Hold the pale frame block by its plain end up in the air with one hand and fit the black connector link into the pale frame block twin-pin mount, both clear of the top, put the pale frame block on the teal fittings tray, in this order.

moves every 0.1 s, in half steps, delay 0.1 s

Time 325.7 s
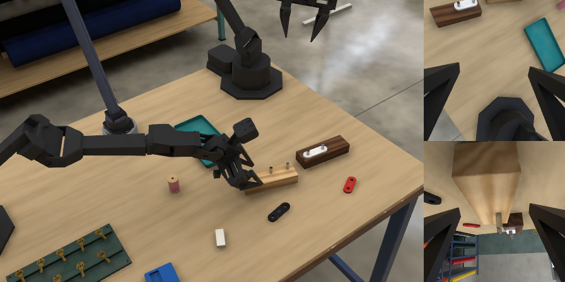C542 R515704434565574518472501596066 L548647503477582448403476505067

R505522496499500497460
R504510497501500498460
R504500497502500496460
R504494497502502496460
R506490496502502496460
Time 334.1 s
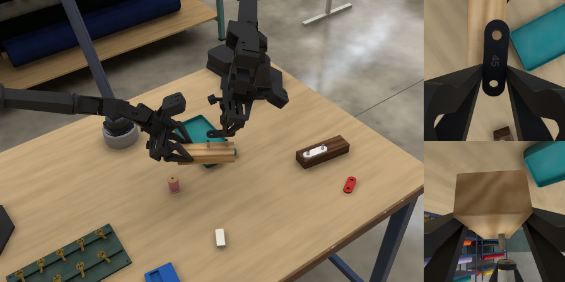C542 R476687437568573497500504600045 L494673442468595499497500600022

L487504491
L494502495497500501500
hold
L496498500499500502500
hold
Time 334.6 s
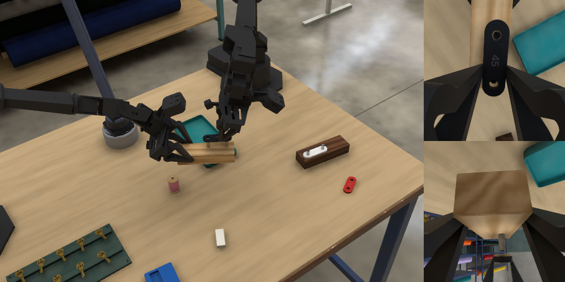C542 R476687437568573497500504600045 L493674441467595499497500600022

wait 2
L498496499497500501500
L496502498
L496508498
L496508498
L496506498499500502500
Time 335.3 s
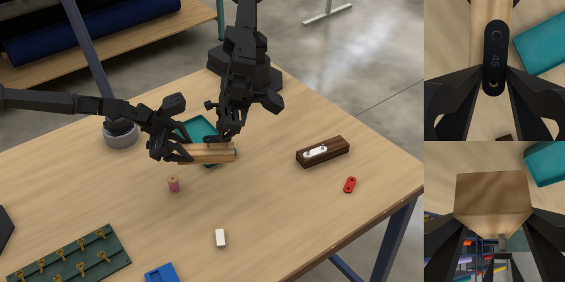C542 R476687437568573497500504600045 L493675441467594498497501600022

hold
hold
hold
hold
L498498499
L498502499498500499500
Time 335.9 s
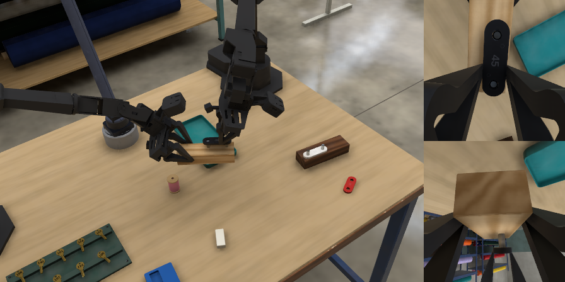C542 R476687437568573497501504600045 L492676441467594499497500600022

L498506499
L498510499
L498512499
L497512501496500498500
L497510501
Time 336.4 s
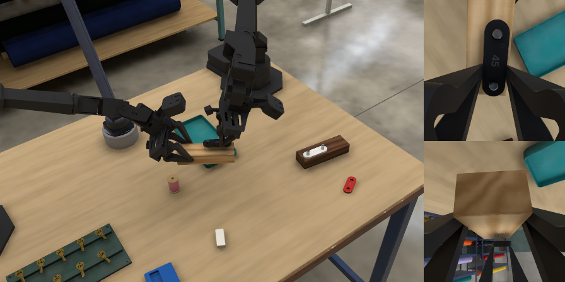C542 R476687437568573497501504600045 L493679441468595499497500600022

L497506501
hold
hold
hold
L497494501497500501511
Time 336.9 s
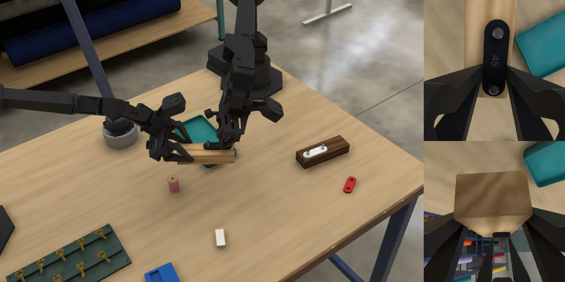C542 R476687437568573497500504600045 L493681441468595498496501600022

hold
hold
hold
L498488499496500500534
L496470498493500501500
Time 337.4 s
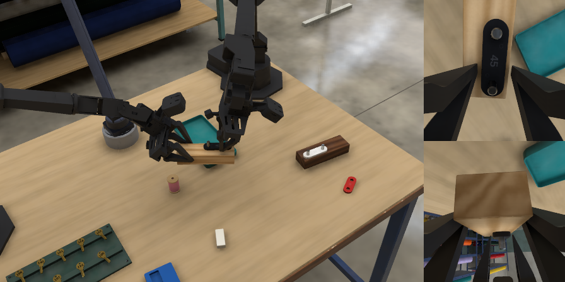C542 R476687437568573497501504600045 L493681442468595498496500600033

L496452495491500500500
L490458493492500498500
L486466488494500495500
L479474489495502493500
L476482490496502491500
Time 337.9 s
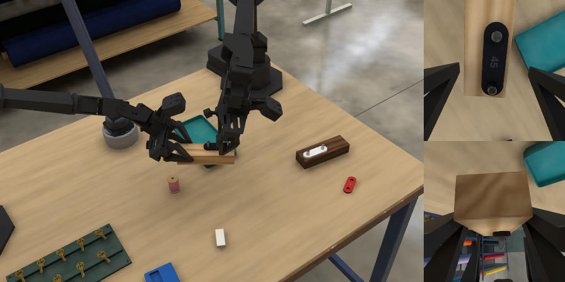C542 R476687437568573497501504600045 L492680441470595498496500600067

L474490489496502491500
L475498487496502491500
L482514491496502494500
L488530494
L494534495
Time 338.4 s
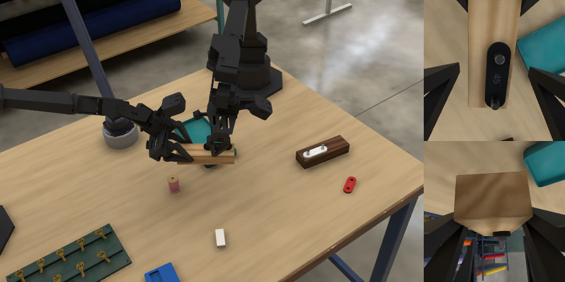C542 R476687437568573497501504600045 L488681441476597499497500600067

L496534498498500499460
L496522500498500499460
L496512500500500500460
L497504501497502501460
L497500501499502502460
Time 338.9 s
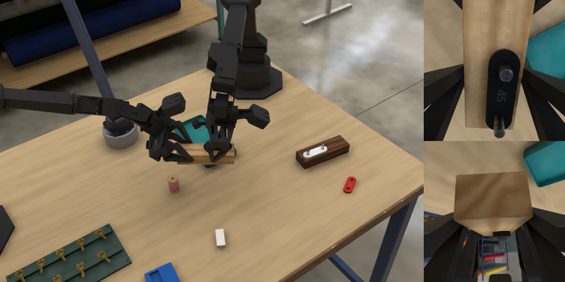C542 R476687437568573497500504600045 L487687440476597498497501600045

L497500501499502502490
L497498501500502500490
L497498501500502500490
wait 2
R507450504503498490515
R507448504
R507436504504500488500
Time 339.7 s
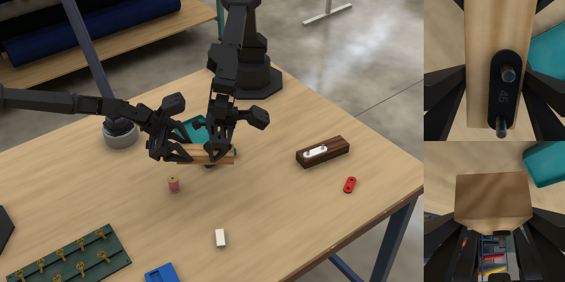C542 R476687438568573497500504600051 L487688440476597498497501600045

R507424504 L498492499
R505408503
R497394501504500488506 L497490501
R479388496 L497478505494506499500
R460386491505498491500 L497468514489514499500
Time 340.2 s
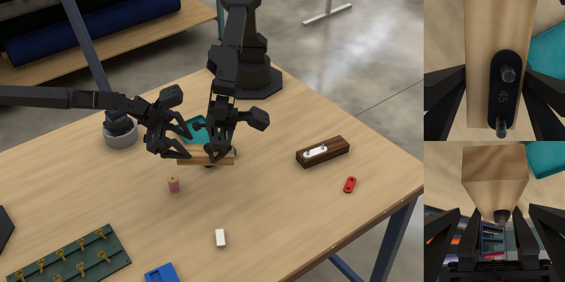C542 R475680437569573497500504600066 L487688440476597499497500600045

R431394485504498493500 L493466530487528498500
R407412480 L489462544487542498500
R393432477 L484468557487554495500
R391452480 L482478570488562494500
R409466485 L482484579488568494500
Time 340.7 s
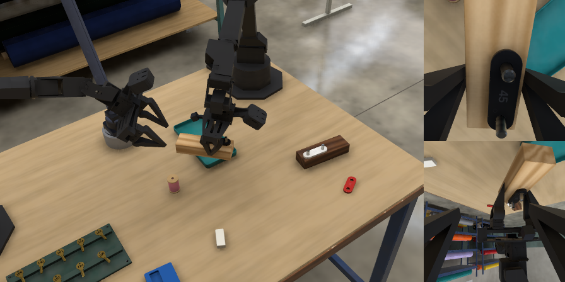C542 R461667433569572498500503600066 L486688448479598502523503597045

R433476490 L484488579487570495500
R462478494 L487496579486570497500
R481480497 L489502575486566497500
L488510568487560498500
L487516561487552498500
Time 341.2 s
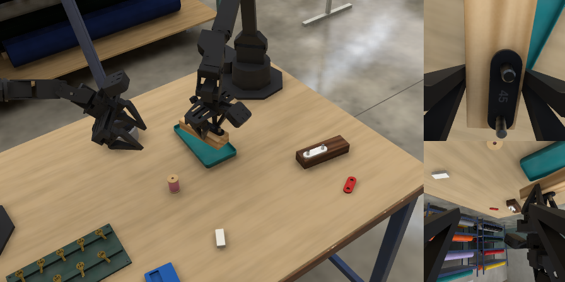C542 R450666431569572498500503600066 L483692466485599507570505571045

L488520550489540499500
L490520537491526500500
L494520524495514502500
L497516514497506501500
L496508507
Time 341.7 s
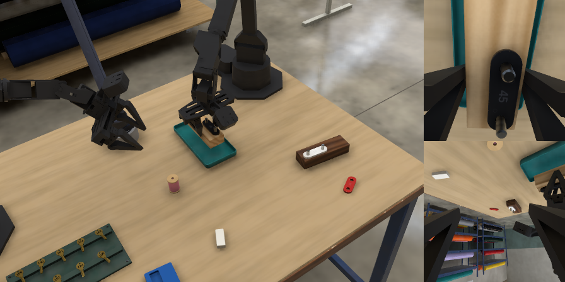C542 R450666431569572498500503600066 L482699474488599508582506557045

hold
hold
hold
L497504496497498501500
L497514496496498500500
L496528495495498497500
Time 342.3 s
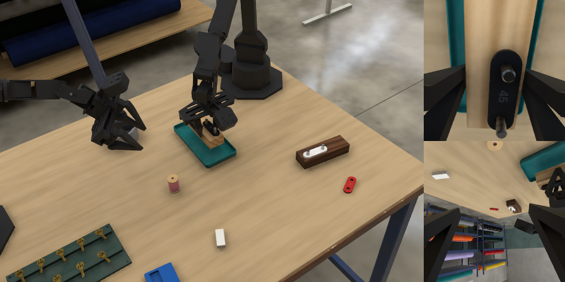C542 R450666431569572498500503600066 L481700474488599507582506557045

L494536495
L493536496
L496530498497500501500
L498522499
L498514499
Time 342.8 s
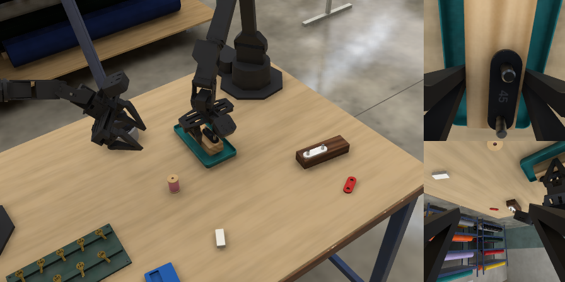C542 R450666431569572498500503600066 L481707474489599506582506557045

hold
L499502497
hold
hold
L499500497499500502512
hold
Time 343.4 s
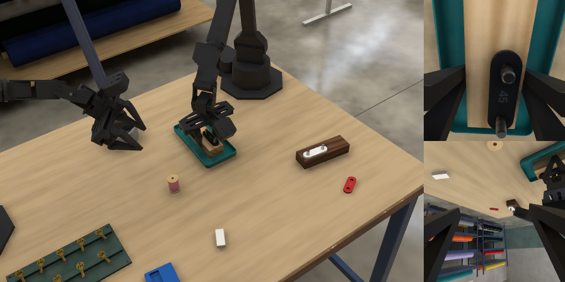C542 R450666431569572498500503600066 L481708474489599506582506557046

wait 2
L500488496497498501500
L497470492495498502500
L500446491493498501500
L503422495
L509402505492500503509
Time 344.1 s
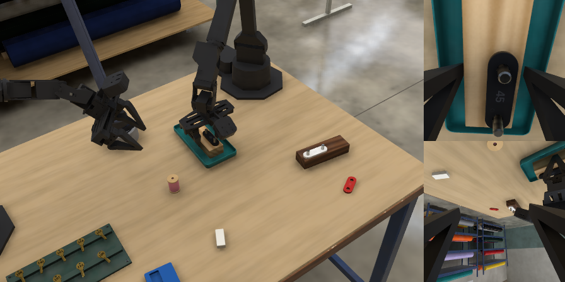C542 R450666431569572498500503600066 L481707475489599506582505558057

L518394527
L526390545
L532390561
L531406563497500501500
L525426551
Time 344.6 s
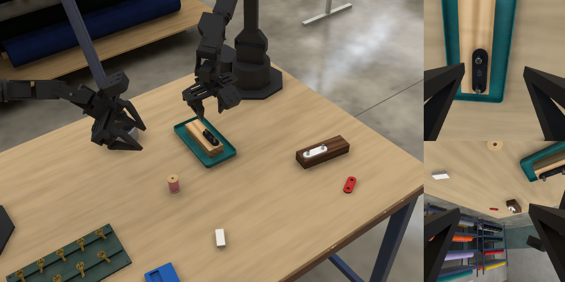C542 R450666431569572498500503600066 L485688482488599504582507557059

L518450534
L511470519
hold
hold
hold
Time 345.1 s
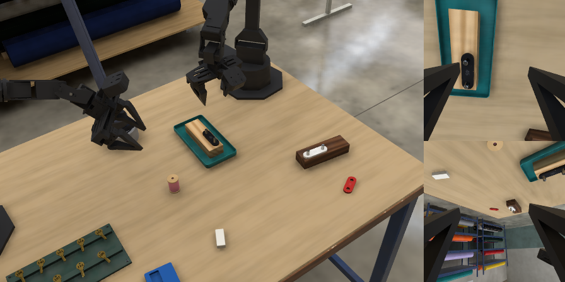C542 R450666431569572498500503600066 L487681488488599505582507557066

hold
hold
hold
hold
hold
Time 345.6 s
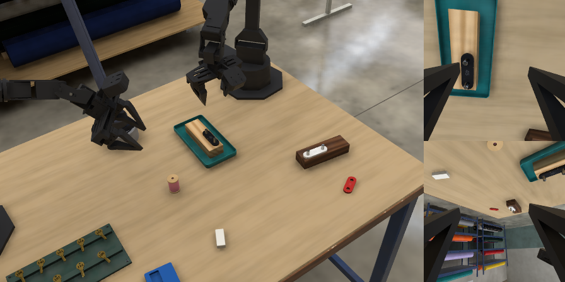C542 R450666431569572498500503600066 L487681488488599505582507557066

hold
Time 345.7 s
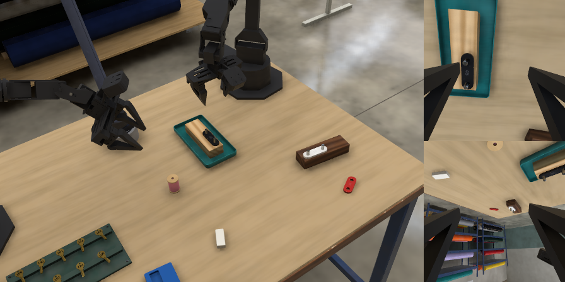C542 R450666431569572498500503600066 L487681488488599505582507557066

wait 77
R501476503
hold
hold
hold
hold
hold
hold
hold
hold
hold
hold
hold
hold
hold
hold
hold
hold
hold
hold
hold
hold
hold
hold
R501476503
hold
hold
hold
hold
hold
hold
hold
hold
hold
hold
hold
hold
hold
hold
hold
hold
hold
hold
hold
hold
hold
hold
hold
hold
hold
hold
hold
hold
hold
hold
hold
hold
hold
hold
hold
hold
hold
hold
hold
hold
hold
hold
hold
hold
hold
done
